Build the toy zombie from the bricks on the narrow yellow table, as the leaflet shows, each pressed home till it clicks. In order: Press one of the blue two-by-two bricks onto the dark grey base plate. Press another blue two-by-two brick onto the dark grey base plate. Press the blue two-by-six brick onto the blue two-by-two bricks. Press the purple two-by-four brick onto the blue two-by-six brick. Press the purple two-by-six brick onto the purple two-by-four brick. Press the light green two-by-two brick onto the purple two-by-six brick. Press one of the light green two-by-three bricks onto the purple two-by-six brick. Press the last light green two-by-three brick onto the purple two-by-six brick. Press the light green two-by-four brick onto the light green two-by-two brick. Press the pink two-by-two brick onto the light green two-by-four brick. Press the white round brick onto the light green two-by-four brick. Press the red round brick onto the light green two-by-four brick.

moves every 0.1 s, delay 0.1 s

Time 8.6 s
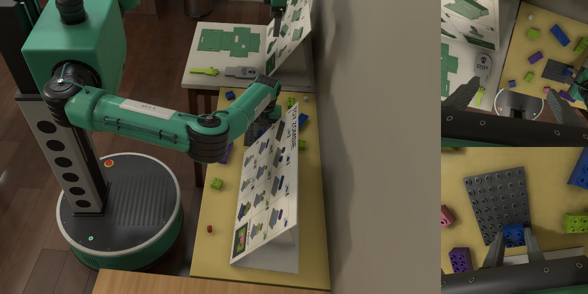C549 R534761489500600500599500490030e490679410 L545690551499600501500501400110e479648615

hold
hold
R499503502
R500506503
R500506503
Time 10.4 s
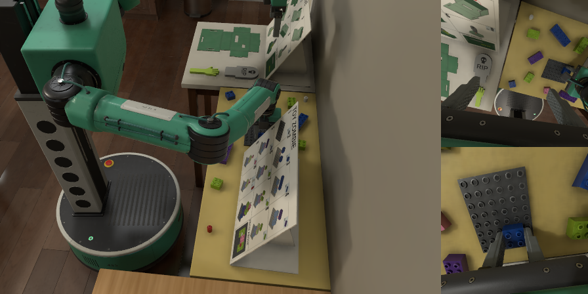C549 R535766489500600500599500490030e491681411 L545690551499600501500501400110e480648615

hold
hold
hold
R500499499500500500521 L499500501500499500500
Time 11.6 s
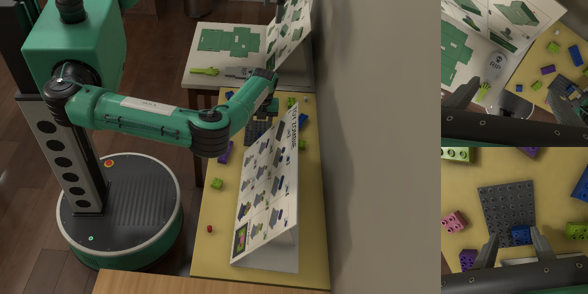C549 R532758495500600500600500495051e491677413 L545690572499600500528501404110e473649627

R476499551500489500500 L499500509
R476499551500489500500
R476501550500489500500
R477501550500488500500
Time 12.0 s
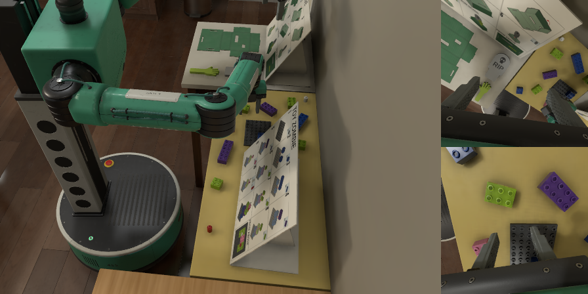C549 R522758517500600500599500511051e495677428 L545690576499600500534501406110e470649629

R476501550500489500500
R476502550500489500500
R479501545500489500500 L498498499500499500500
R482501537500489500500
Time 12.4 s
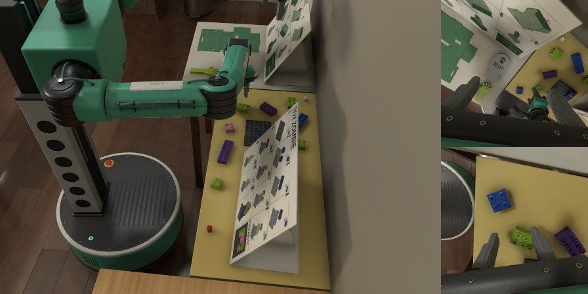C549 R512759538500600499596500527051e496679446 L545690576499600500534501406110e471649629

R487500525500490499500
R492500516501492499500
R496499507
hold
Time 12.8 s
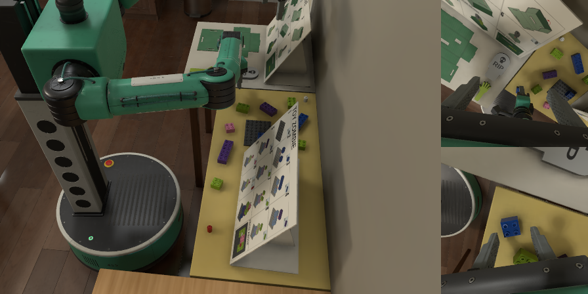C549 R507759548500600500592500539051e496680457 L545690576499600500535501406110e471649629

R499499499500500500500
L499499499
hold
hold
L498498498
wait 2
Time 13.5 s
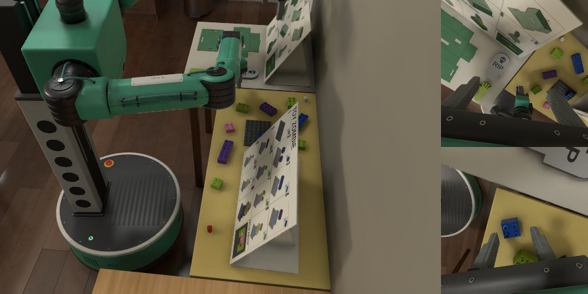C549 R507759548500600500592500540051e496680458 L545690576499600500535501406110e471649629

hold
R496509498
R494518497500499500500
R495519497
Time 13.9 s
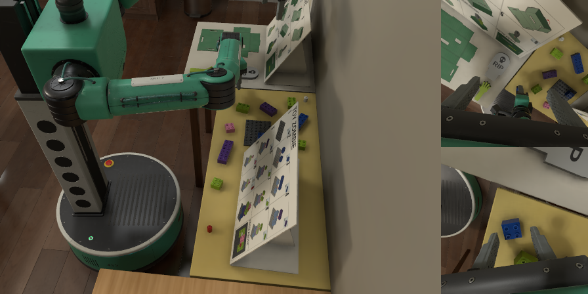C549 R506761548500600500592500540051e496681458 L545690576499600500535501406110e471649629

R498513498
R499507499
hold
hold
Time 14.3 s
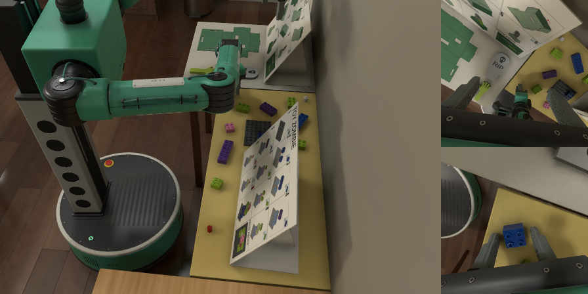C549 R506767548500600500591500540051e495684458 L545690576499600500535501406110e471649629

hold
R500499499500500500460
R500499499500500500460
R499499499500500500460
R499499499500500500490
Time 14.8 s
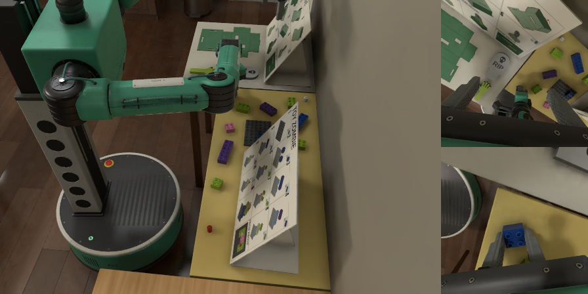C549 R506767548500600500591500540031e495685458 L545690576499600500535501406110e471649629

R499495499500500500490
R500489498501500500490
R505482491501503500500
R511477481500508500500
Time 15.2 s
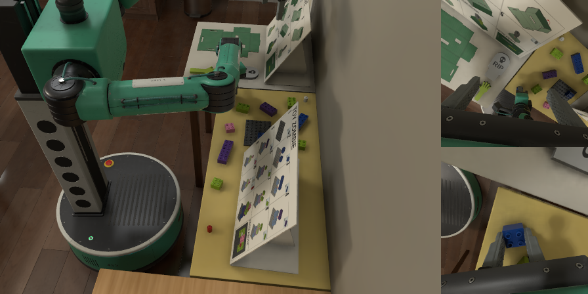C549 R506764547500600500592500540031e496684457 L545690576499600500535501406110e471649629

R519478471500512500500
R524483463500513500500
R527489458500512500500
R529493457500512500500
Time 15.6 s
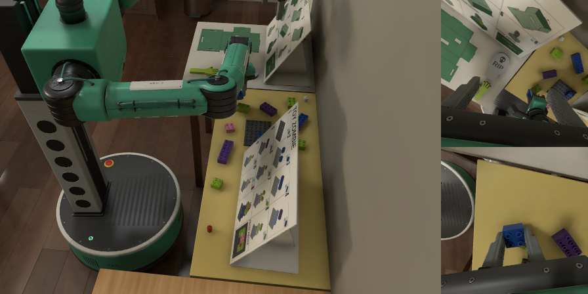C549 R515756535500600500597500525031e496679447 L545690575499600500535501406110e471649629

R529498457500513500500
R529503457500513500500
R527506459500512500500e497502475
R524508462500512499500
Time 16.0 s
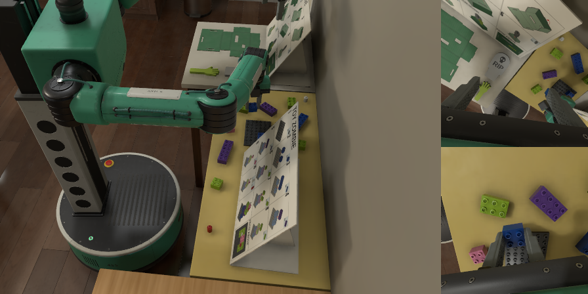C549 R528757517500600500600500506031e496678433 L545690576499600500535501406110e470649629

R519507470500511499500
R513508479500510500500
R507506488500507500500
R503505495
